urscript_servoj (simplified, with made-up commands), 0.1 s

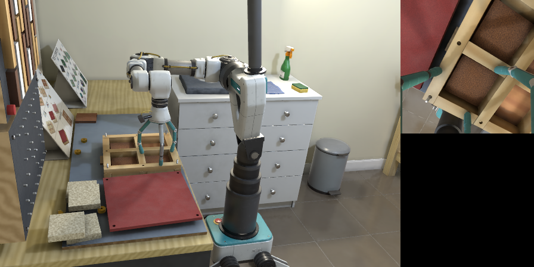R joints 99 10 -83 99 -88 97 -1, 425 113 68, 0 0 -100, 0 -100 0, 117, tips 0 -62 200, 57 33 199, -57 33 199. Torso joints 239. Base. Camera 632 1401 784, -25 -87 -43, -97 24 7
servoj([1.7318, 0.1757, -1.4501, 1.7220, -1.5381, 1.6945, -0.0211])
rq_move(85)
set_thumb([0.000, -0.062, 0.200])
set_index([0.057, 0.033, 0.199])
set_middle([-0.057, 0.033, 0.199])
set_torso([0.239])
set_base([0.000, 0.000, 0.0000])

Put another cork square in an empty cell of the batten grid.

servoj([1.7374, 0.1784, -1.4436, 1.7228, -1.5314, 1.6984, -0.0217])
rq_move(81)
set_index([0.059, 0.034, 0.199])
set_middle([-0.059, 0.034, 0.199])
set_base([0.000, 0.000, 0.0002])
